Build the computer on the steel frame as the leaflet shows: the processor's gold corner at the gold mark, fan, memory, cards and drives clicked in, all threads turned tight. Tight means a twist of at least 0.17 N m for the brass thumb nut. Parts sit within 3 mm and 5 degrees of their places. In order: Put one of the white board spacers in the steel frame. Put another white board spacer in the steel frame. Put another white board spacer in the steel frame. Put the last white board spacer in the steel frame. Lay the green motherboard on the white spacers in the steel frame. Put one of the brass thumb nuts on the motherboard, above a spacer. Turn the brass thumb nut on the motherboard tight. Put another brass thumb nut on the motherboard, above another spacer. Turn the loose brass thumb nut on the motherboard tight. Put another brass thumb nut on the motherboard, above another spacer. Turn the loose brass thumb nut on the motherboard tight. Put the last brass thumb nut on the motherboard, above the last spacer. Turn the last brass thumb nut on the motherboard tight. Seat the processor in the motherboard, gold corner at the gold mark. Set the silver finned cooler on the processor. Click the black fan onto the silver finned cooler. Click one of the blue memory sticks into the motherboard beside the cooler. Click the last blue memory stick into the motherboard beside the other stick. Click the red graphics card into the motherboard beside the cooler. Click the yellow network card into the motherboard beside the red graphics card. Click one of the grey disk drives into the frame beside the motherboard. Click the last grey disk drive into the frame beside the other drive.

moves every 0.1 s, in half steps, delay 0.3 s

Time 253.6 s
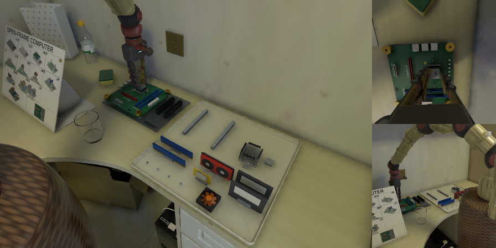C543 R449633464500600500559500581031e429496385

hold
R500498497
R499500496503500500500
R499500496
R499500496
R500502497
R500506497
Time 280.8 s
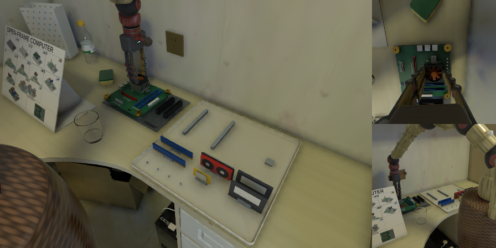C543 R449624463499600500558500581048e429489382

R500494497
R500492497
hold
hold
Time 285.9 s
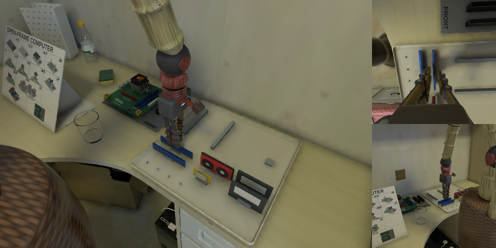C543 R491631378500600500558500581018e458469343

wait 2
R496508501
R494518503
R494520500
R497514500500500500482
R499508499
R499502499
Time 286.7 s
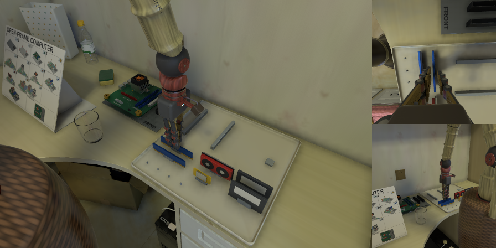C543 R491634378500600500558500581018e459471345

hold
hold
hold
hold
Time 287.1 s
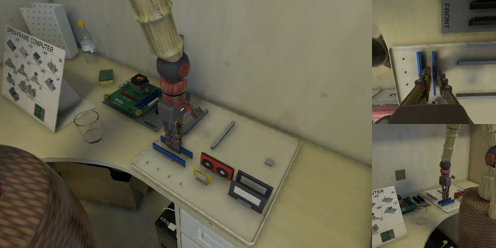C543 R491636378500600500558500581017e459472345

hold
hold
R497476500
R494456505500504500500
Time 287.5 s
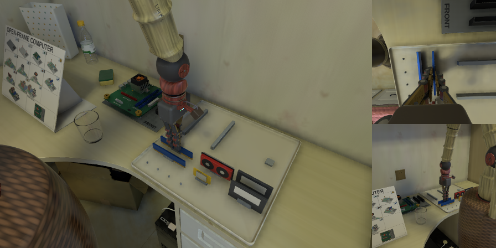C543 R491636378500600500558500581005e459472345

R485444528500516500500
R471450554500532500500
R459464586499550499500
R450480605500564500500
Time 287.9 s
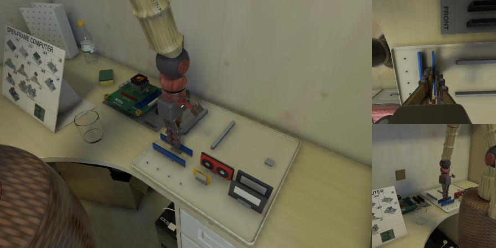C543 R491632379500600500559500581005e458469344

R444490613500576500500
R445490615501582499500
R444488613503586500500
R444488613503588500500
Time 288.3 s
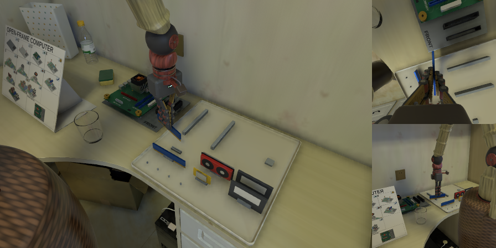C543 R481625398500600499586500551005e448468353

R445488612501586501500
R448490609503578500500
R453490600503566500500
R458494584503552500500
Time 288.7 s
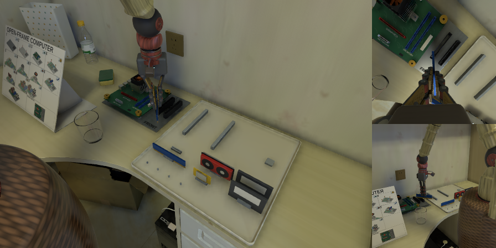C543 R470623422501600499600499492005e440473365

R467504568503538500500
R476518548501528501500
R489526526501516501500
R497526508
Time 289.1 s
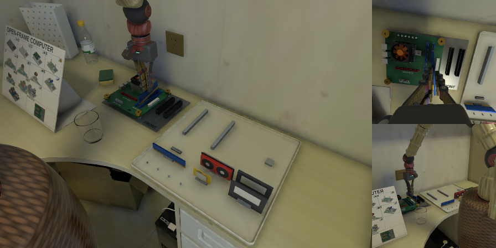C543 R460622443501600500587499450005e434479373

R500516500503502500500
hold
hold
hold
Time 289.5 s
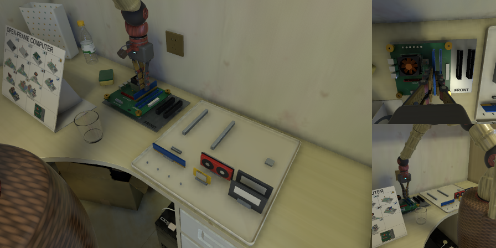C543 R457627448500600500581500442005e434484376

hold
hold
R502496496
R503496494
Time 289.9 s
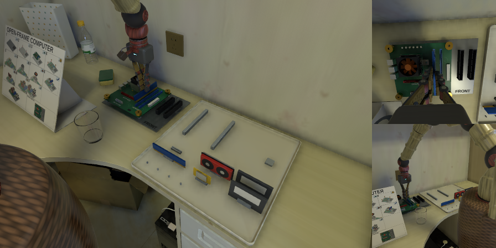C543 R457628448500600500581500441005e434484377

hold
hold
hold
hold
hold
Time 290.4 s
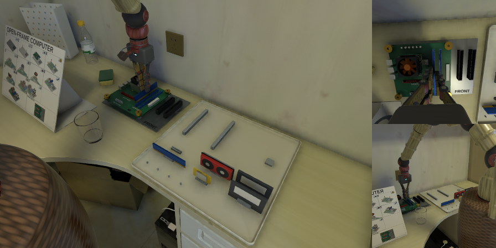C543 R458628448500600500581500441005e434484376

hold
R501498499
hold
R501500499
R500500497
R500504497
R500506497
R500508497
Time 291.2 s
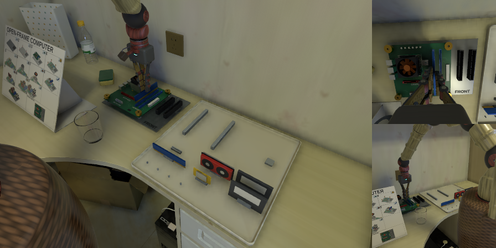C543 R458628448500600500581500441005e434484377

R501508499
R500512497
R500516497
R499520496
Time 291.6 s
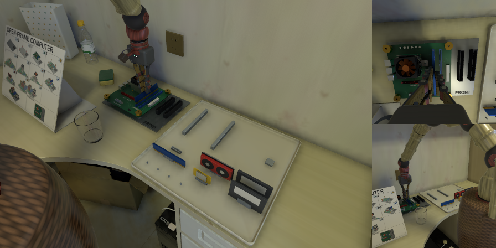C543 R458630448500600500581500441005e434486377

R500520494
R499524493500500500500
R498528491
R499524490
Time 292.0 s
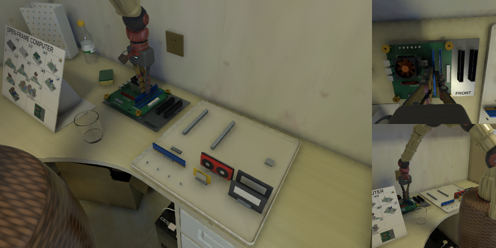C543 R458630448500600501581500441005e434487378

R498526489
hold
hold
R499516493
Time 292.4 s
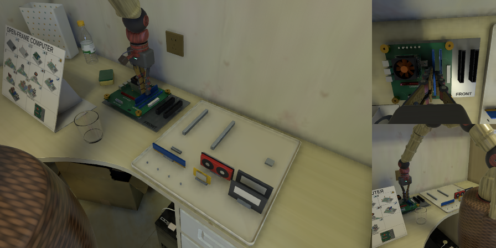C543 R458631448500600501581500441005e434487378

R500508494
R500500497
R501492499
hold
hold
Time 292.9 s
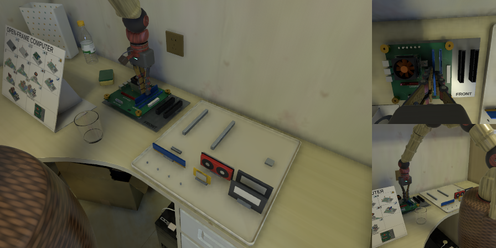C543 R458631448501600501581500441005e434487378

hold
R501494499500500500510
R500496497500500500503
hold
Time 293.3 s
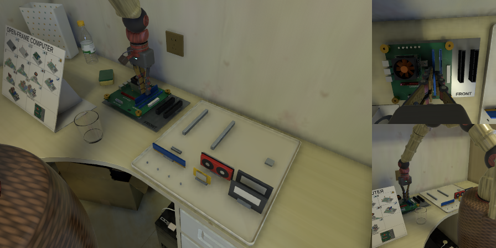C543 R458631448500600501581500441005e434486377

hold
R500498497
hold
hold
hold
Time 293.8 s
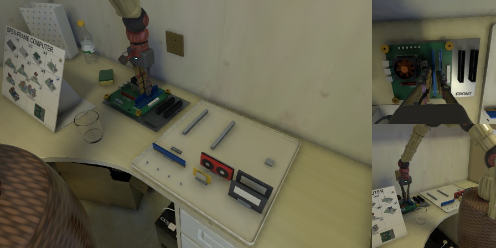C543 R458631448501600501581500441016e434486377

hold
R500478497
R502456496
R506436483500492500500
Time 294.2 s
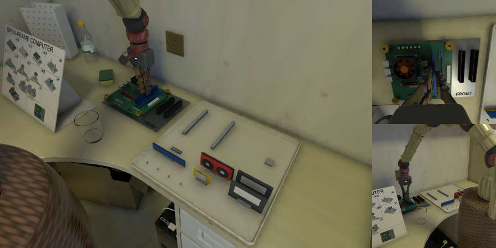C543 R458631448501600501581500441008e434486378

R512436460499482501510
R526458428500466500500
R537486398500452500500
R541504382499440501500
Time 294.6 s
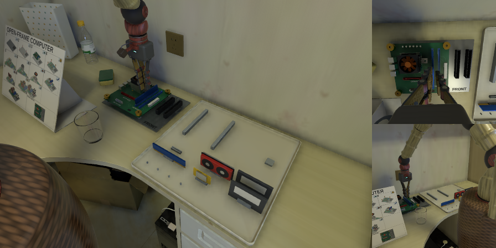C543 R458623446501600501583500444008e433481375

R541506382499432501500
R541508382499424501500
R540506383497420500500
R540506383499420499500
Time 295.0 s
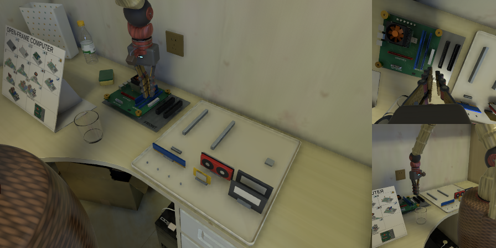C543 R467620422500600501599500484008e439469361

R540506383499422499500
R538506384499426501500
R536506391499432501500
R533506402499444499500
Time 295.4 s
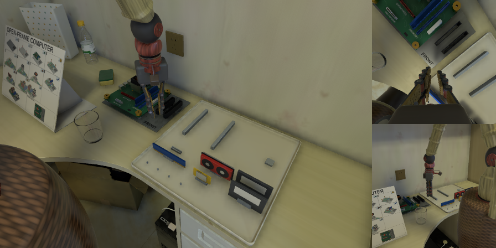C543 R475622398500600501592500540018e445464350

R528506415499456499500
R520514433499468499500
R515524451499478499500
R508528473499486499500
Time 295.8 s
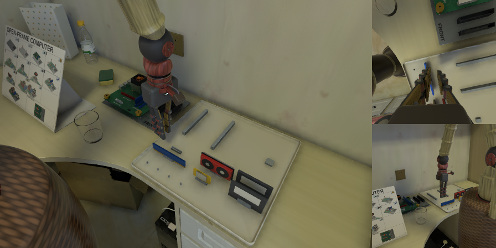C543 R483624377500600501568500574018e451462341

R503526489
R499514496
hold
hold
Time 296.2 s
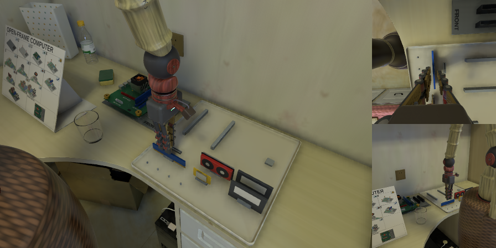C543 R485630370500600500559500581018e455465340

hold
hold
hold
R497498500
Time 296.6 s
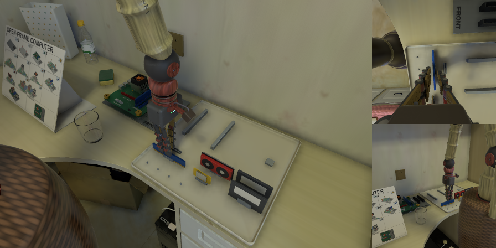C543 R485631370500600500559500581018e456466340

R496498501
hold
hold
hold
hold
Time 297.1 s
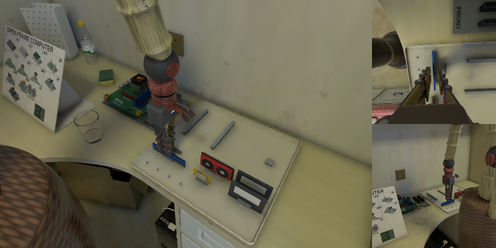C543 R485631370500600500559500581018e456466340

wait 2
R497508497
R497518497500498500500
R497520497
R500514500500500500482
R499508499
R499502499
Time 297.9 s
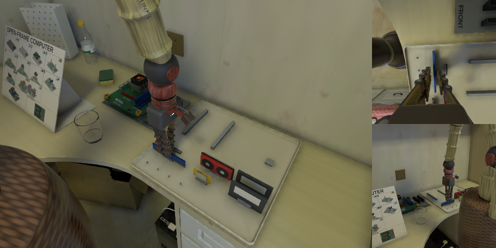C543 R485634370500600500558500581018e457468341

hold
hold
hold
hold
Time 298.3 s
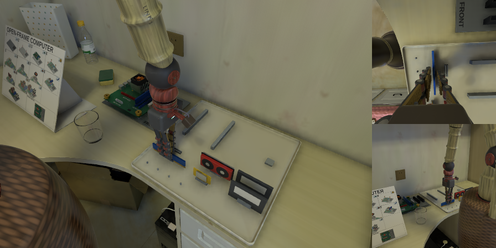C543 R485636370500600500559500581010e458470342

hold
hold
R497476500
R495454507501504499500
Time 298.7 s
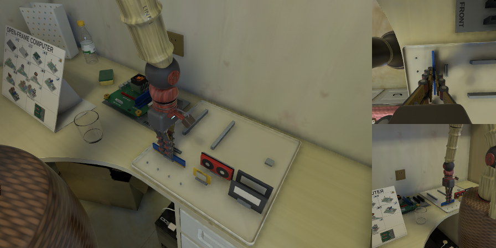C543 R485636370500600500559500581005e458470342

R489444529501516499500
R479450557500530500500
R469466591499548501500
R465482613499564501500
